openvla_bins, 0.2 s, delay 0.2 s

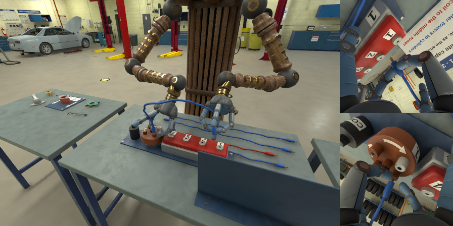R -72 103 800, -41 91 6, 69 36 -63, 27, tips 0 -24 162, 146 0 157, 0 23 163, -151 0 153. L 199 85 700, -30 91 -29, 92 19 -35, 10, tips 0 14 162, 115 0 177, 0 -15 163, -116 0 176. Base. Camera 592, -2 -86 -51

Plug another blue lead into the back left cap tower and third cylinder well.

128 124 126 128 128 128 40 128 129 128 128 128 128 128 128 128 130 128 130 128 128 128 128 128 128 0 128 128 128 128 128 128 128 128 128 128 128 128 128 128 128
